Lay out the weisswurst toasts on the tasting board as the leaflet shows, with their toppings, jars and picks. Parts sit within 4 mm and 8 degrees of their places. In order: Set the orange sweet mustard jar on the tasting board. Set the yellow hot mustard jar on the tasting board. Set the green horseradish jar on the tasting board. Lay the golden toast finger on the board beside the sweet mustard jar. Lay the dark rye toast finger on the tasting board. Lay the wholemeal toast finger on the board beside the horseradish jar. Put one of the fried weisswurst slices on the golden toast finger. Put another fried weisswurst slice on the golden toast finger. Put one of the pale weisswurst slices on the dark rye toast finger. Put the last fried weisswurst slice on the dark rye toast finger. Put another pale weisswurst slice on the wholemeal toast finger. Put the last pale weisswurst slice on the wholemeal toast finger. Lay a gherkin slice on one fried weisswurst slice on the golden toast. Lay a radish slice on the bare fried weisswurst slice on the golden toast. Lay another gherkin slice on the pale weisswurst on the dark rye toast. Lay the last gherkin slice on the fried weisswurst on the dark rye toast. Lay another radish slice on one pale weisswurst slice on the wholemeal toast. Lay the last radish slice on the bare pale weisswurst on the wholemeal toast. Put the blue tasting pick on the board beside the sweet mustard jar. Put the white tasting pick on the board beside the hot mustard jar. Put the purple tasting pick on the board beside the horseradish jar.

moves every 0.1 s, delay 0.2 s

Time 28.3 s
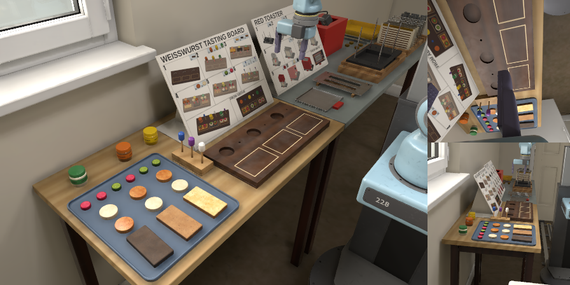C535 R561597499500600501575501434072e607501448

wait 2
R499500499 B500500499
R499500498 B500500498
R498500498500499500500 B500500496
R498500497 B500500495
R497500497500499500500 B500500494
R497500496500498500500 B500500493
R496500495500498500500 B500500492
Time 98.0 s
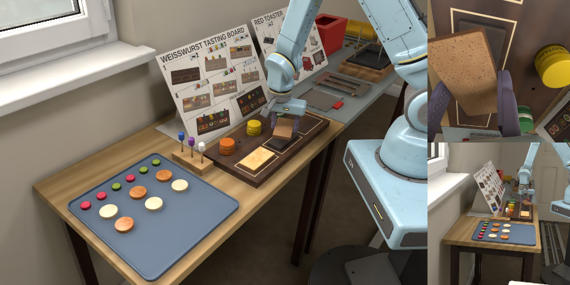C535 R548644483499600501407499536053e569516462

R534507542500517500500
R532510539500516500500
R525514532501513500500
R519518523501510500500
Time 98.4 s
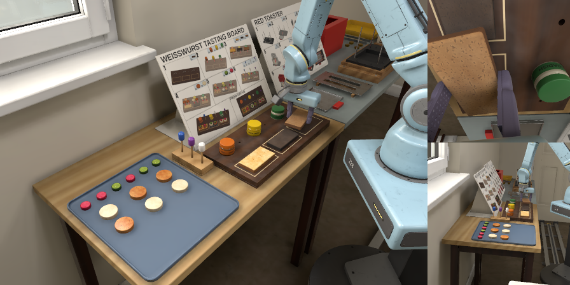C535 R563647501499600500418499558053e577519476

R510517512500506500500
R504514505
hold
R500502500
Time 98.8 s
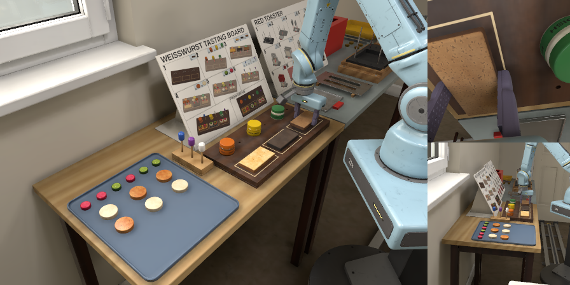C535 R569654507499600501425499566053e578524486

hold
hold
R500500500500500500509
hold
hold
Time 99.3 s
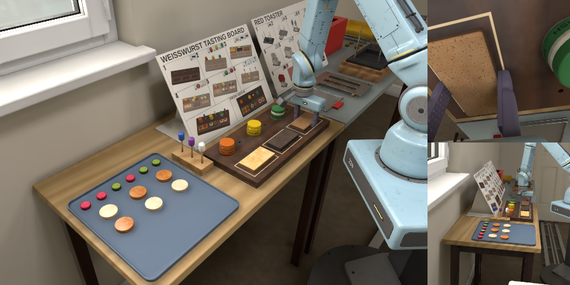C535 R569654507499600501424499566053e578525487

hold
R499498500
R498489500
R496478499
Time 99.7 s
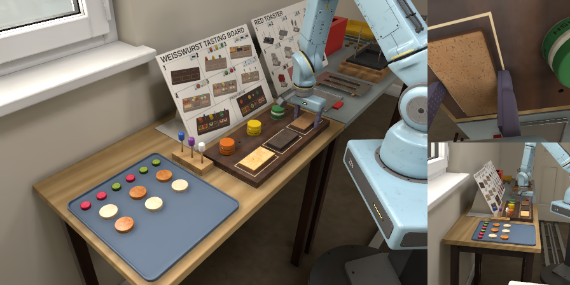C535 R569654507499600501425499566062e578524486

R488468493500498500500
R478463486500496500500e500476460
R468468478500495499500e496481460
R462477474500494499500e490489463
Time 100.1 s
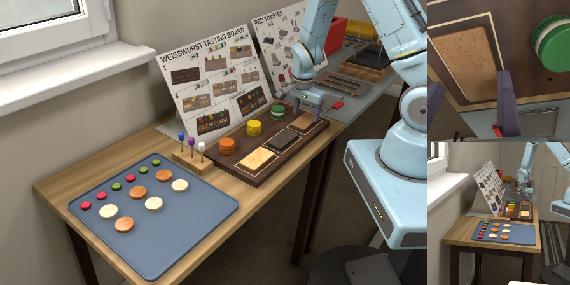C535 R565643506499600501423499564062e579516474

R457485472500493500500
R455489471500492500500
R455492471500493500500
R454494471500493500500
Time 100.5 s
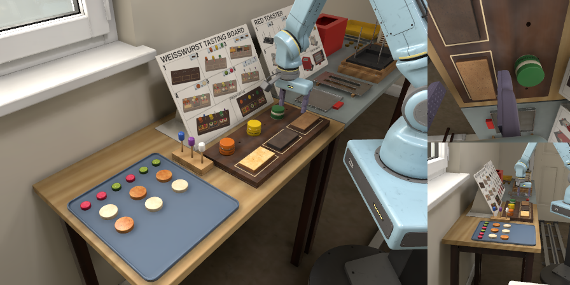C535 R548634494500600501417499556062e573513459

R455496471500493500500
R454497470500493500500
R454498470499493501500
R454499471499493501500
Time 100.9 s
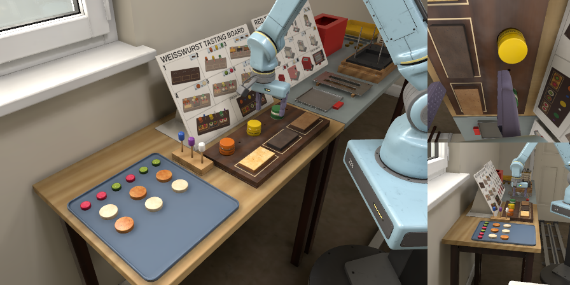C535 R528631482500600501412500547062e565515449

R454500472500493500500
R453500471500493500500
R453501470500493501500
R454502471500493501500
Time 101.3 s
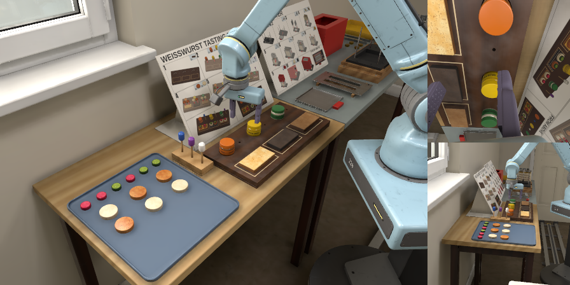C535 R508631469500600501408500538062e556521441

R453503471500492500500
R454504473500492500500
R454506473500493501500
R454509473500493501500
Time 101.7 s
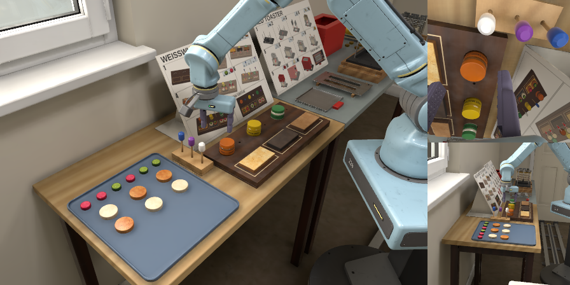C535 R488632457500600500404500528062e547531435

R455514474500492500500e475536493
R456520475500493500500
R463529480500494501500
R471536484500495501500
